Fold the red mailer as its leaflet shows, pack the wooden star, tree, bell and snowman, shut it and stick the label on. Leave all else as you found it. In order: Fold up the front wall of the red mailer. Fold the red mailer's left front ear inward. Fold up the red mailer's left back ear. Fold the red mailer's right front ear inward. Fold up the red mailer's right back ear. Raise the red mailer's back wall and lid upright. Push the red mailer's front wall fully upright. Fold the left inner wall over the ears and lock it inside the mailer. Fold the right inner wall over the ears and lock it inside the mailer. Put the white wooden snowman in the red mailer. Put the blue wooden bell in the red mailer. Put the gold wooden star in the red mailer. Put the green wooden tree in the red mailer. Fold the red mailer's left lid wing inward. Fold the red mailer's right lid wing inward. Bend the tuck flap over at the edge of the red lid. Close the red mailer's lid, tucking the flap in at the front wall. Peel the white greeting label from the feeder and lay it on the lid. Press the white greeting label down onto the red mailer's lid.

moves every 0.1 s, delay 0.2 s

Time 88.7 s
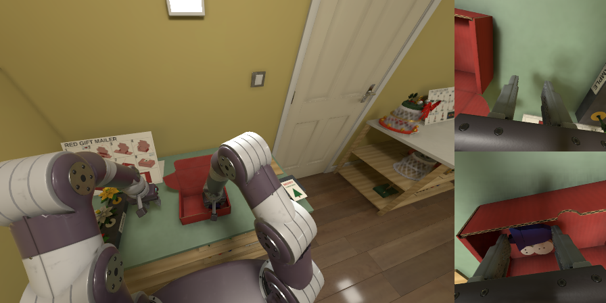C541 R481673347495597524403500476062e504555308 L417651336501599516403505476036e431543282

hold
hold
hold
hold
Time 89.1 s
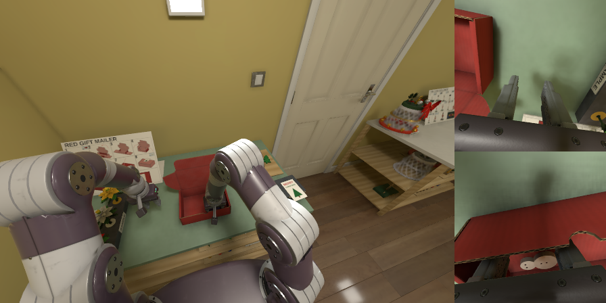C541 R481677347494597524403500476062e503558309 L417651336501599516403505476036e431543282

hold
R501501499
R501501500
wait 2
R501499500
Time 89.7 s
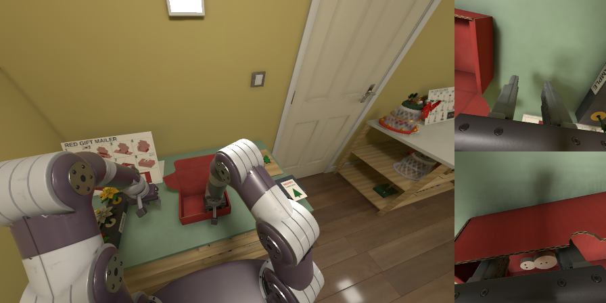C541 R481677347494597524403500476062e503559309 L417651336501599516403505476036e431543283

hold
hold
R500500499
R500500499500500500510
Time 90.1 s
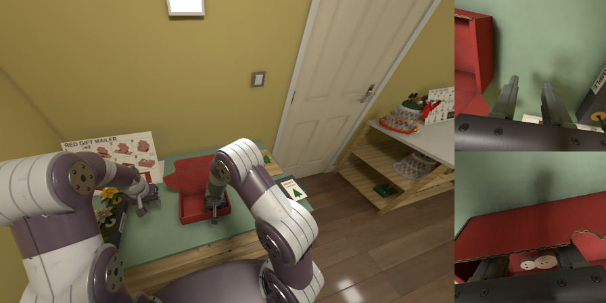C541 R481677347494597524403500476062e503558309 L417651336501599516403505476036e431543282

R500500499500500500509
R500498499
R501487499
R502473499
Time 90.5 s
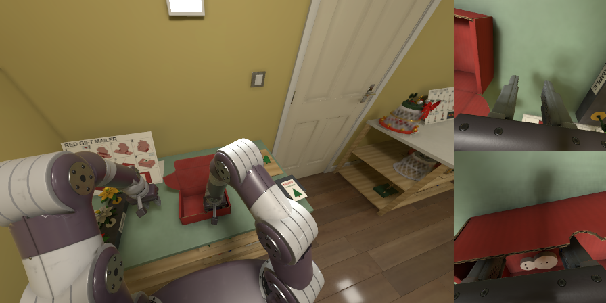C541 R481677347494597524403500476071e503558310 L417651336501599516403505476036e431543282

R504460499
R507453500
R520463508
R536478519500500499500
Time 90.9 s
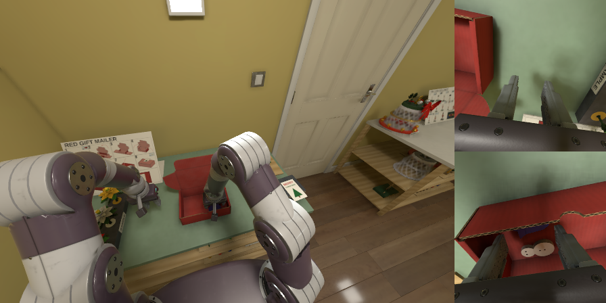C541 R481667347494597524403500476071e506550306 L417651336501599516403505476036e431543282

R545490527500501499500
R547495531501502500500
R548498532502504500500
R548500533503506499500
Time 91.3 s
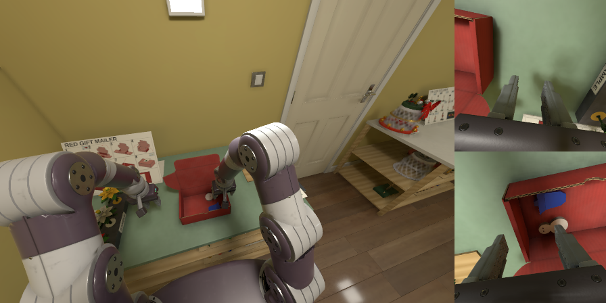C541 R493657354494597524403500476071e516544304 L417651336501599516403505476036e431543283

R547500534504507499500
R546500535504507499500
R542501538504507499500
R536502543505507500500
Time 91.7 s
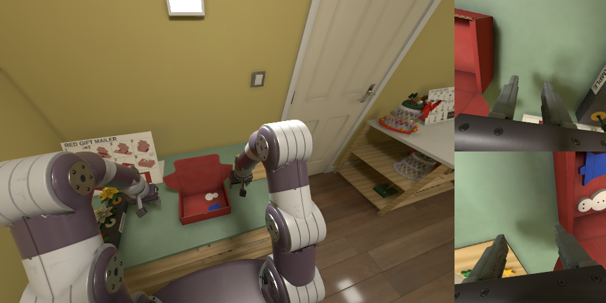C541 R512656368495596527401500483071e525546310 L417651336501599516403505476036e431543282

R526503549505507500500
R517503553504507499500
R510504554504507499500
R505504555504507500500
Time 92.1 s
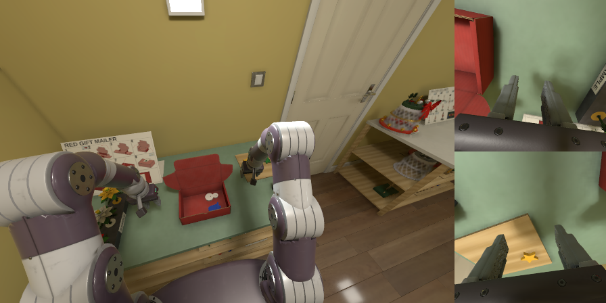C541 R527658386498594533400500493071e531552320 L417651336501599516403505476036e431543282

R502504555505507500500
R501505555505507500500
R501504551504506500500
R502503544504505500500
